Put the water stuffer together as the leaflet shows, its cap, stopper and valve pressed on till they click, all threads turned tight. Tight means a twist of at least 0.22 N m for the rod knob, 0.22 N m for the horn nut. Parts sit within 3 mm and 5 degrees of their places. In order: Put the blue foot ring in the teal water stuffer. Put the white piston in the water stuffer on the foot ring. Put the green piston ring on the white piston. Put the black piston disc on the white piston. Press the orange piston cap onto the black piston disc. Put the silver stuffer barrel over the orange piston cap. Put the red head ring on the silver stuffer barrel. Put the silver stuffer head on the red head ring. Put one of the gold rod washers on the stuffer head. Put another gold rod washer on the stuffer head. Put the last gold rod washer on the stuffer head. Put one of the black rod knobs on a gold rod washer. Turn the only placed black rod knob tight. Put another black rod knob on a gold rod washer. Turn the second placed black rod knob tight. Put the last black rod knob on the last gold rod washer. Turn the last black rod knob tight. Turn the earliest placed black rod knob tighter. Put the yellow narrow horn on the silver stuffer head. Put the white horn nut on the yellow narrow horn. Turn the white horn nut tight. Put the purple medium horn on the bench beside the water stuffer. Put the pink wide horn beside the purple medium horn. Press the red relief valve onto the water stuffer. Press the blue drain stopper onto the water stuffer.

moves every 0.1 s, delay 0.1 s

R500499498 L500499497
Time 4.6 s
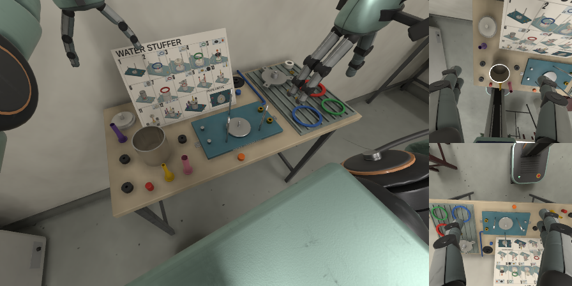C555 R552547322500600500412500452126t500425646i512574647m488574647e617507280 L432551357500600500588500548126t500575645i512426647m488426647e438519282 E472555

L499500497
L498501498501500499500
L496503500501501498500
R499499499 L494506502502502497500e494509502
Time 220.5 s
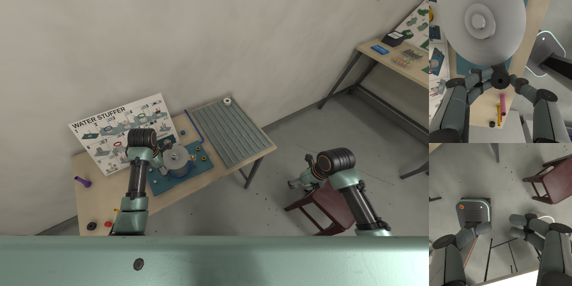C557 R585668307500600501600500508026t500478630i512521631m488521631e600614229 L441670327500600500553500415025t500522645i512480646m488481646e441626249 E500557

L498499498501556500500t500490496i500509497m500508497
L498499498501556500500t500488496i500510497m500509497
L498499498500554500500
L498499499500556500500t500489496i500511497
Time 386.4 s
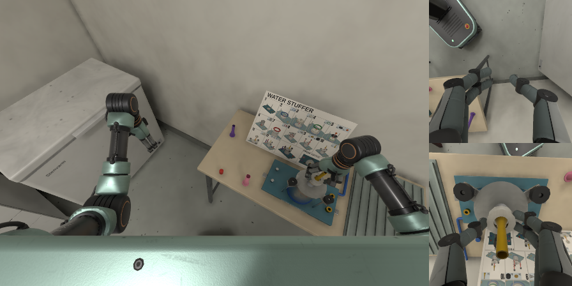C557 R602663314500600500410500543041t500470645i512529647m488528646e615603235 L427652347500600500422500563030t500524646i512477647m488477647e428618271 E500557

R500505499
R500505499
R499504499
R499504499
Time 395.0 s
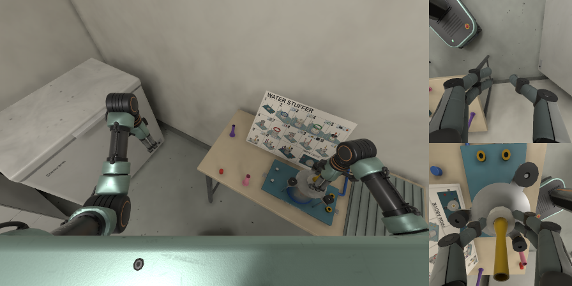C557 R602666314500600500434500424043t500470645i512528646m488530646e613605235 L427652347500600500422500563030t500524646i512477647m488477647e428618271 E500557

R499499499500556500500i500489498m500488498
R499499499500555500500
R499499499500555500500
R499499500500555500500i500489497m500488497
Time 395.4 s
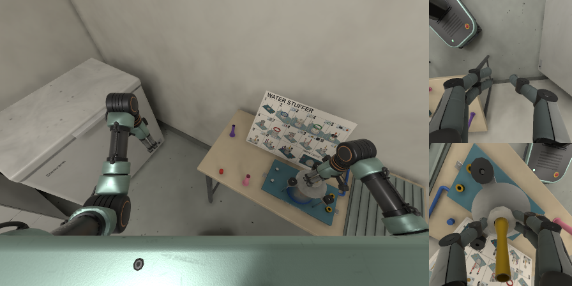C557 R602666314500600500401500487041t500471645i512528647m488530647e613605235 L427652347500600500422500563030t500524646i512477647m488477647e428618272 E500557

R500499500500556500500
R500499500500556500500
R500499500500555500500
R500499500500555500500
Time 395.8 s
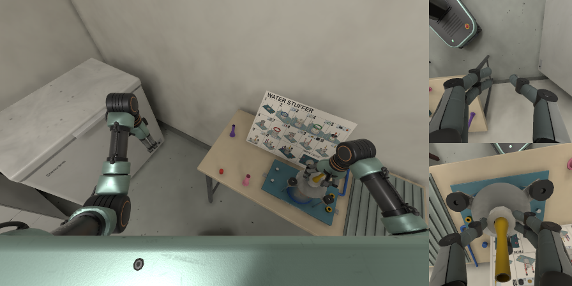C557 R602667314500600500424500565041t500470645i512528646m488529646e612605235 L427652347500600500422500563030t500524646i512477647m488477647e428618272 E500557

R501499499501556499500
R501499499500556499500
R501499499500556500500
R501499499500556500500
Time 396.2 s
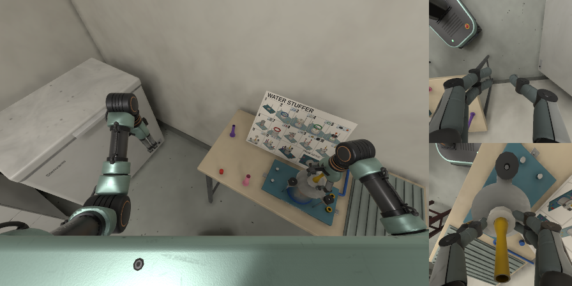C557 R602667314500600500497500600041t500470645i512528646m488529646e612606235 L427652347500600500422500563030t500524646i512477647m488477647e428618271 E500557

R501499499500555500500
R501499499500555500500
R501499498500555500500
R501499498500556500500
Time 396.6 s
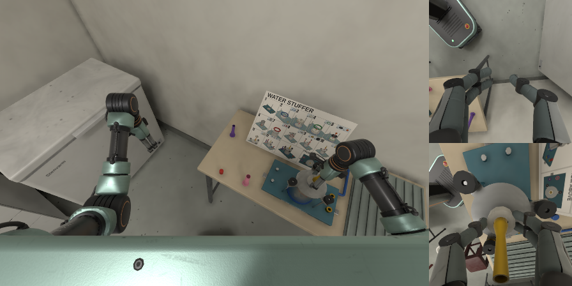C557 R602667314500600500571500570041t500470645i512528646m488529646e612606235 L427652347500600500422500563030t500524646i512477647m488477647e428618271 E500557

R501499498500556499500
R501499498500556499500
R500499498500556500500
R500499498500556500500
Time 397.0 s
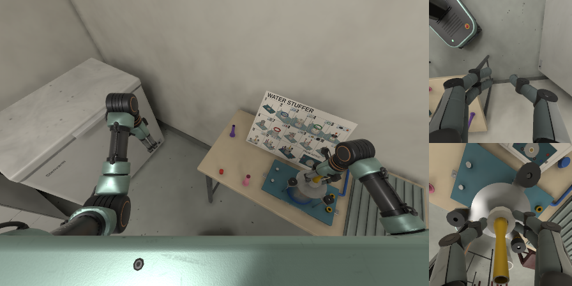C557 R602667314500600500599500484041t500470645i512528646m488529646e612606235 L427652347500600500422500563030t500524646i512477647m488477647e428618271 E500557

R500499498500556500500
R500499497500554500500
R500499497500547500500
R499499498500537500500
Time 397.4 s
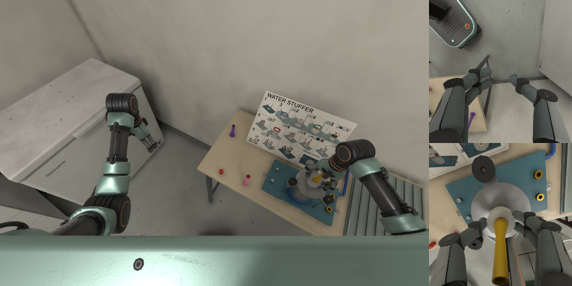C557 R602667314500600500565500424041t500470645i512528646m488529646e612606235 L427652347500600500422500563030t500524646i512477647m488477647e428618271 E500557

R499499498500522500500
hold
hold
hold
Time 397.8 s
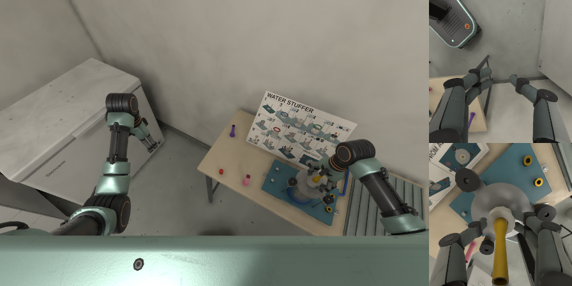C557 R602667314500600500543500410041t500470645i512528646m488529646e612606235 L427652347500600500422500563030t500524646i512477647m488477647e428618271 E500557

R499498498500495500500t500507498i500495499m500494499
R499498498500489500500t500499500i500499500m500499500
R499499498500476500500t500499500i500502500m500502500
R498499498500463500500t500498500i500503500m500503500
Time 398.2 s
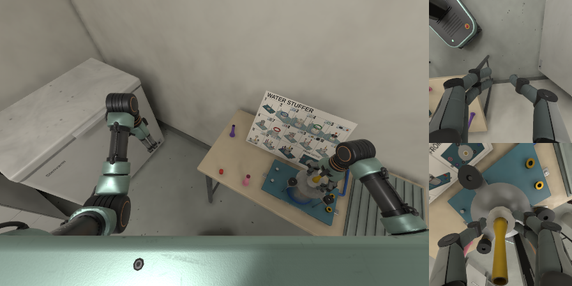C557 R602667314500600500554500416043t500468645i512528646m488529646e612606235 L427652347500600500422500563030t500524646i512477647m488477647e428618271 E500557

R499499499500453500500t500497500i500504500m500504500
R499498499500447500500
R500498499500446500500
R500499499500444499500i500502500
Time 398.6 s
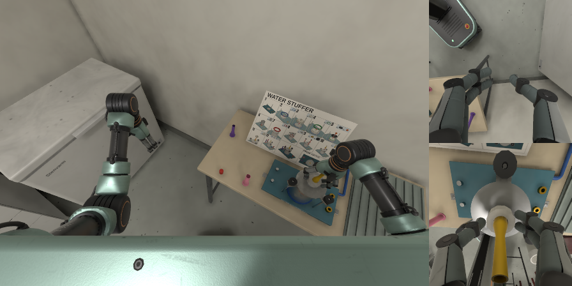C557 R602667314500600500596500471050t500465645i512532646m488533646e612606235 L427652347500600500422500563030t500524646i512477647m488477647e428618271 E500557

R500499499500445500500
R499499498500445500500
R500499498500444500500
R499499498500444500500
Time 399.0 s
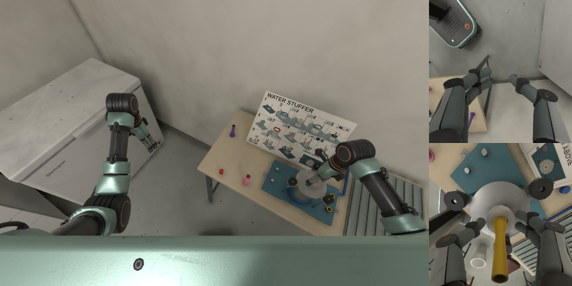C557 R602667314500600500585500552051t500465645i512533646m488533646e612606235 L427652347500600500422500563030t500524646i512477647m488477647e428618271 E500557

R500499499500445500500
R500499499500445500500
R500499499500446500500
R500499499500445500500
